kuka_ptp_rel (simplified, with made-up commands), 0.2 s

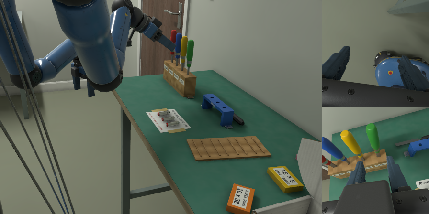R joints -41 34 88 -49 -94 53, 636 38 1031, 71 -38 -59, -48 -88 -1, 44. L joints 23 9 96 1 -103 159, 469 376 776, 4 0 -100, 2 -100 0, 94. Torso joints 640. Base. Camera -262 -765 1347, 66 61 -43, 70 -72 5

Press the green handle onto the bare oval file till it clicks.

R: PTP_REL {A1 -1.56, A2 2.32, A3 4.33, A4 3.66, A5 -8.91, A6 -2.81}
R: GRIP(83.6)
